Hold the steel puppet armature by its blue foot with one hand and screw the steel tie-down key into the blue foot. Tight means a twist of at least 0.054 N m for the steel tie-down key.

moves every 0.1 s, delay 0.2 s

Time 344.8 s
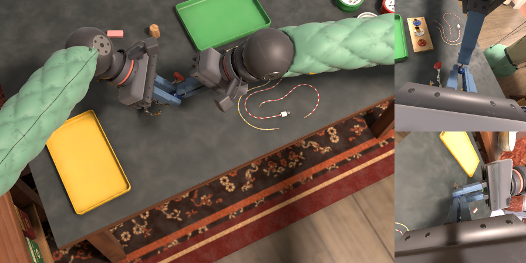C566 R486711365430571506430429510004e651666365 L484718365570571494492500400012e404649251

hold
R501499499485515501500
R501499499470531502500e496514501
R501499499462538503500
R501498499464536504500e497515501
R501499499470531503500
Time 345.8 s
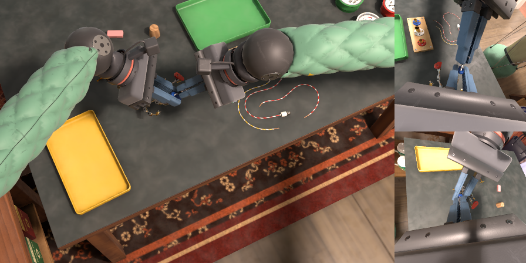C566 R486711365430571506468461586004e650672365 L484718365570571494492500400012e404650251

R501498499479521502500
R501499499479521502500
R501499499480521502500
R501498500479521502500e496510499
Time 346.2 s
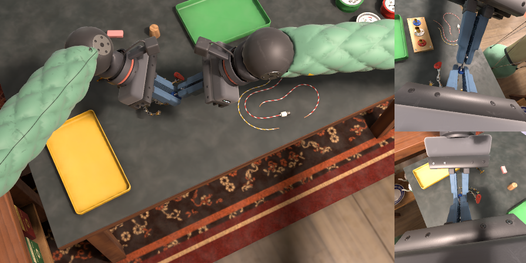C566 R486711365430571506501493600004e650677365 L484718365570571494492500400012e404650251

R501498499479521502500 Le502503506
R501498500480521502500
R501500499480520502500
R501495500508492500500e498497500 L501495501
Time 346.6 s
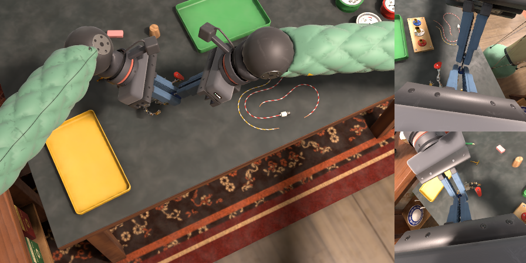C566 R486711364430571505531523592004e650681365 L484718365570571494492500400012e404650251

hold
hold
hold
hold
